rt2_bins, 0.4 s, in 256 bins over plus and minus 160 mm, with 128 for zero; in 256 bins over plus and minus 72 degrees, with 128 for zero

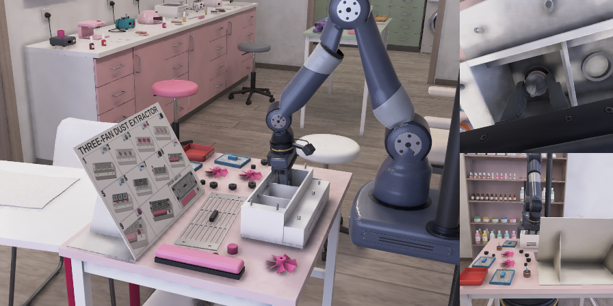R 370 11 45, -12 -11 -99, -4 99 -10, 31. Base. Camera -3 1469 718, 33 -87 -35, -93 -36 2

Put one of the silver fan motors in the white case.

0 128 129 120 128 128 128 204 128 128 128
